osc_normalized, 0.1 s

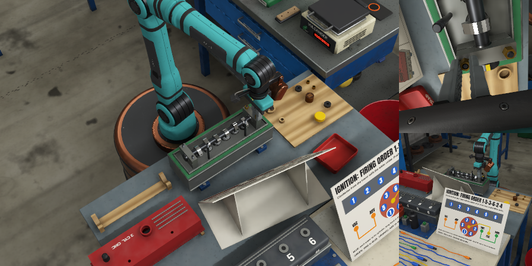R 549 55 165, 0 0 -100, -100 8 0, 12. Camera 1324 -681 1553, -49 31 -81, 61 79 -7

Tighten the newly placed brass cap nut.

[0.001, 0.002, -0.001, 0.003, 0.012, -0.322, 1.00]
